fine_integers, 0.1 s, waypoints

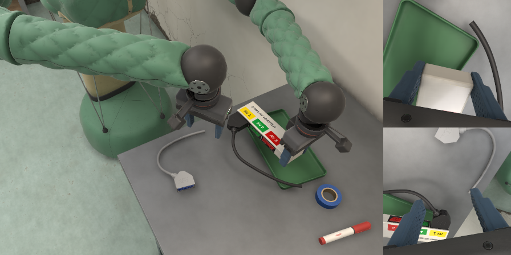R 904 -166 194, -8 11 -99, -90 -43 3, 62. L 1050 11 87, -6 -3 -100, -3 -100 3, 60. Camera 1280 -487 827, -49 37 -79, 61 79 -1
90356,-16621,19434,-26095,16409,2054,6178,105038,1073,8713,31130,-420,-949,5968

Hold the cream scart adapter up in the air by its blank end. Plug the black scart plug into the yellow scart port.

90313,-16559,19508,-26189,16299,2136,6178,107075,4400,6530,30828,-5487,-915,4700
